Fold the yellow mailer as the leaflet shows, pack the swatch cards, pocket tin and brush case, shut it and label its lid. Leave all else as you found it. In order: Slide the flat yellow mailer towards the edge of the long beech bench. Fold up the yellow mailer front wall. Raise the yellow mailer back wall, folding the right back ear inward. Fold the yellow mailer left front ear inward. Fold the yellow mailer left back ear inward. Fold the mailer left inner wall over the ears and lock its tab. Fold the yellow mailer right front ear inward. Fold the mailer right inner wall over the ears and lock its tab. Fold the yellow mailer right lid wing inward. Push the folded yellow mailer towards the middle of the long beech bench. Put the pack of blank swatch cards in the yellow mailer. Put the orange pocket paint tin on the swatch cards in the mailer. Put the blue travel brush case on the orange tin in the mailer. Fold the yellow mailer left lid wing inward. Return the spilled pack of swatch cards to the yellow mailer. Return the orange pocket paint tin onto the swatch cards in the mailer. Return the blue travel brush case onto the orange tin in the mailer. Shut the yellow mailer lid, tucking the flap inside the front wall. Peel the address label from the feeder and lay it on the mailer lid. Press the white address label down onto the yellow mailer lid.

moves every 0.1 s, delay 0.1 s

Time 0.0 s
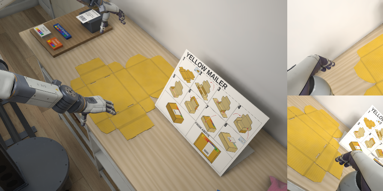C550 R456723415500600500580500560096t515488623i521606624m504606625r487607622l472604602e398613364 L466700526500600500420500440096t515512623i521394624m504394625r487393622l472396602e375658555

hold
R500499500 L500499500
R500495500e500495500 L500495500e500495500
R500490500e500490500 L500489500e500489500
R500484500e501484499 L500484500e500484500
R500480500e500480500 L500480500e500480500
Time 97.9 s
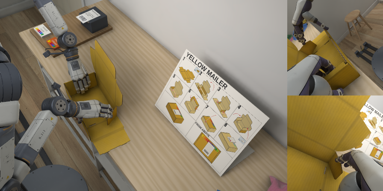C550 R452739427510598519592484535096t514480620i521604625m504610624r488607622l472605602e398697330 L425750476502600495459505591030t515472625i521428625m504427625r488431622l472431609e378639531

Rt500502501
Rm500498501
hold
hold
hold
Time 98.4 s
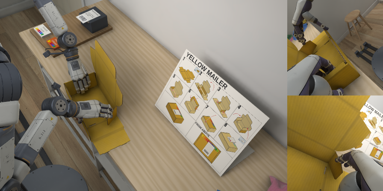C550 R452739427510598519592484535096t514480620i521604625m504611624r488607622l472605602e398697330 L425750476502600495459505591030t515472625i521428625m504427625r488431622l472431609e378639531

hold
R500505500 L500501500499495500500t500495499i500503500m500501500r500501499
R500506500 L500501501498491499500t501483495i500509499m500504499r500503499
L499500502497493499500t503469488i500516496m500508498r500505499
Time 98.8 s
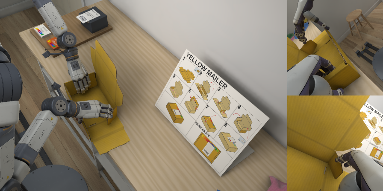C550 R452739427510598519592483535096t514480620i521604625m504612623r488607622l472605602e398697330 L425751476502600495455506589029t515472625i521429625m504427625r488431622l472431609e378639532

L499500503498497499500t505461481i499520494m500510497r500505499
Rt500502501 L500500503498499499500t504469484i499517494r500504499
R500505500t500503501 L500500503498500499500t503477488i499519493m500507498r500504499l500503500
Rt501505502 L500500503498500499500i500521492r501505499
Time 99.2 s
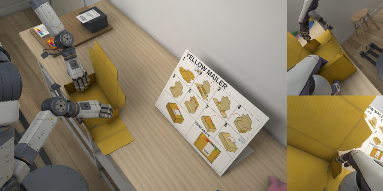C550 R452739427511598519592483535096t514481620i521604625m504612623r488607622l472605602e398697330 L424751477504600492451509586004t516454619i520436624m504435623r487435621l472431609e372641533

Rt501506502 L500500503498500499500m500507498l500504500
Rt500505502 L499501503498500499500t504477488i500522492m500508498r501506498
L499501502498500499500l500503499
hold
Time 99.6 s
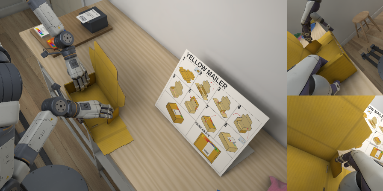C550 R452739427511598519592483535096t515484622i521604625m505614623r488607622l472605602e398697330 L424750477506599489451513586003t516454620i522436624m504436624r488436621l472434609e369643533

L500500502499500499500t503475487i498523491m500509497
hold
L501500502500500500500
L501501501503500502500
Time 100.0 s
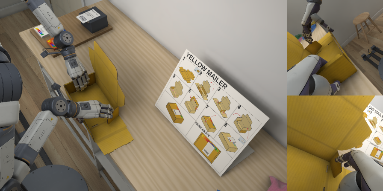C550 R452739428510598519592483535096t515484622i521604625m505614623r488607622l472605602e398697330 L424750477506599487452514586003t516454621i519437625m504437624r488437621l472435609e367644534

L502502500505499503500
L502502500507499503500
L501502500506500503500t503475486m501509495l501501500
L501501500504500502500
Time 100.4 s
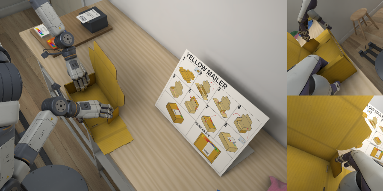C550 R452739428510598519592483535096t516484622i521604625m505614623r488607622l472605602e398697330 L424751477503600494451506587003t515455621i519437625m504437624r488437621l472436609e373641533

hold
hold
L500501501
hold
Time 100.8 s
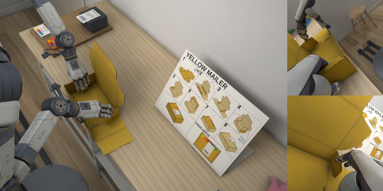C550 R452739428510598519592483535096t516484622i521604625m505614623r488607622l472605602e398697330 L424751477501600496451504587003t515455621i519437625m504437624r488437621l473436609e377639532

hold
L500502501504499499500
L500504500508497499500
L500504499508497499500t503476487l500501500
L500503500506498499500
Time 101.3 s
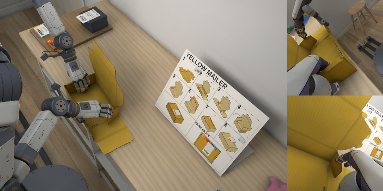C550 R452739428510598519592483535096t516484622i521604625m505614623r488607622l472605602e398697330 L424752477502600503449499586004t515455622i519438624m504437623r488437621l473437609e379637531

L501504500504498499500
L501505500504498499500e506501497
L500505501504499500500e504501498
Rt499503501 Lt504474486i501520492l500501500
